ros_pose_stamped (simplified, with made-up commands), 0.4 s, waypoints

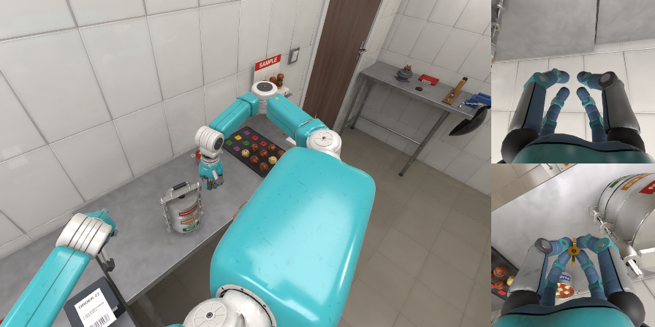R 358 -133 145, -1 1 -100, 99 12 -1, 12, tips 0 -11 124, 13 0 123, 0 14 123, -13 0 123. L 461 220 257, 59 -28 -76, -18 87 -46, 20, tips 0 17 123, 16 0 123, 0 -16 123, -16 0 123. Base. Camera -18 346 863, 32 -63 -70, -86 -51 6
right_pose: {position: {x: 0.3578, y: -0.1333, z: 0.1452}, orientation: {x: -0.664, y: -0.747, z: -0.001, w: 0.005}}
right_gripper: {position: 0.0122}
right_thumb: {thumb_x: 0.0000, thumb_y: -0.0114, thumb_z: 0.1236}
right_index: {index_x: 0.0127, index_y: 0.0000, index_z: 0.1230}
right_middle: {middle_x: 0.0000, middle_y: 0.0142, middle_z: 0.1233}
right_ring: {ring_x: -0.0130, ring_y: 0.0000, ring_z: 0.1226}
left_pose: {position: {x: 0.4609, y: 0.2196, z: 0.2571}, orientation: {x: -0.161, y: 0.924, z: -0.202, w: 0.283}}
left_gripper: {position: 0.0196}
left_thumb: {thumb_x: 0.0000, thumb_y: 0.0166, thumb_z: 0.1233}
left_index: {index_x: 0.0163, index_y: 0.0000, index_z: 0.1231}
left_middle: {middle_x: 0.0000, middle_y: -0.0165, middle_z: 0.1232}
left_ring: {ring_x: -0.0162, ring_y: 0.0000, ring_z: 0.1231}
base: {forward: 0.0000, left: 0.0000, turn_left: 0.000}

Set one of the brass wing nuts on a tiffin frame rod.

right_pose: {position: {x: 0.3579, y: -0.0880, z: 0.2375}, orientation: {x: -0.640, y: -0.769, z: -0.001, w: 0.005}}
right_gripper: {position: 0.0000}
right_thumb: {thumb_x: 0.0000, thumb_y: -0.0034, thumb_z: 0.1196}
right_index: {index_x: 0.0021, index_y: 0.0000, index_z: 0.1177}
right_middle: {middle_x: 0.0000, middle_y: 0.0027, middle_z: 0.1177}
right_ring: {ring_x: -0.0045, ring_y: 0.0000, ring_z: 0.1187}
left_pose: {position: {x: 0.4616, y: 0.2196, z: 0.2566}, orientation: {x: -0.160, y: 0.924, z: -0.202, w: 0.283}}
left_gripper: {position: 0.0195}
left_index: {index_x: 0.0162, index_y: 0.0000, index_z: 0.1236}
left_middle: {middle_x: 0.0000, middle_y: -0.0162, middle_z: 0.1235}
left_ring: {ring_x: -0.0164, ring_y: 0.0000, ring_z: 0.1235}
base: {forward: -0.0002, left: 0.0001, turn_left: -0.001}
